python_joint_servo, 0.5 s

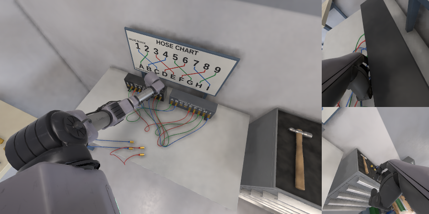R joints -25 15 140 0 -50 0, 402 -313 295, 47 -16 -87, 87 20 44, 12, tips 16 27 109, 23 66 110, 5 44 74, -11 40 66, -27 37 59. L joints 13 29 63 20 -89 134, 403 545 42, 33 -25 -91, 76 -51 41, 0, tips 8 -40 106, 22 -57 111, 5 -45 63, -12 -43 56, -28 -40 51. Torso joints 601. Base. Head 59 62. Camera 191 54 895, 24 40 -88, 86 -51 0
right.servo_j([-0.435, 0.266, 2.444, 0.000, -0.875, 0.008])
right.gripper.move(0.012)
right.move_thumb(0.016, 0.027, 0.109)
right.move_index(0.023, 0.066, 0.110)
right.move_middle(0.005, 0.044, 0.074)
right.move_ring(-0.011, 0.040, 0.066)
right.move_little(-0.027, 0.037, 0.059)
left.servo_j([0.228, 0.506, 1.108, 0.353, -1.558, 2.331])
left.gripper.move(0.000)
left.move_thumb(0.008, -0.040, 0.106)
left.move_index(0.022, -0.057, 0.111)
left.move_middle(0.005, -0.045, 0.063)
left.move_ring(-0.012, -0.043, 0.056)
left.move_little(-0.028, -0.040, 0.051)
torso.move(0.601)
base.move(0.000, 0.000, 0.000)
head.move(1.033, 1.083)

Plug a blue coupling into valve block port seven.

right.servo_j([-0.437, 0.268, 2.444, -0.001, -0.873, 0.010])
right.move_little(-0.027, 0.038, 0.059)
left.servo_j([0.167, 0.510, 1.178, 0.363, -1.554, 2.353])
left.move_thumb(0.018, -0.055, 0.098)
left.move_index(0.021, -0.035, 0.095)
base.move(0.000, 0.000, -0.001)
head.move(1.030, 1.083)
